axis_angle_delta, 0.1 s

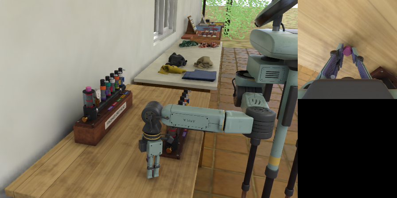R 635 351 833, 0 0 -100, 44 -90 0, 23. Base. Camera 559 1189 1459, 10 -93 -36, -99 -12 2

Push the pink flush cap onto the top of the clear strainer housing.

position: -0.2 -0.6 4.1; rotation: 0.42 -0.73 -0.54 0.1; gripper: 1.1
base: 0.0 0.0 0.0
